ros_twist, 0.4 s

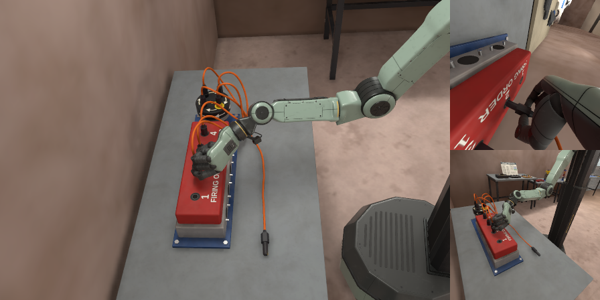R 808 314 994, 92 6 -39, -9 99 -5, 8, tips 23 37 128, 24 73 130, 8 54 78, -14 51 69. Camera 407 1102 1969, 23 -64 -73, -97 -24 -9

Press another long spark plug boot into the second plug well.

twist: {linear: {x: -0.002, y: -0.005, z: -0.055}, angular: {x: 0.00, y: 0.00, z: 0.00}}
gripper: {position: 0.000}
thumb: {thumb_x: 0.002, thumb_y: 0.019, thumb_z: -0.013}
index: {index_x: 0.003, index_y: -0.018, index_z: -0.013}
middle: {middle_x: 0.000, middle_y: 0.000, middle_z: -0.004}
ring: {ring_x: 0.000, ring_y: 0.000, ring_z: -0.003}
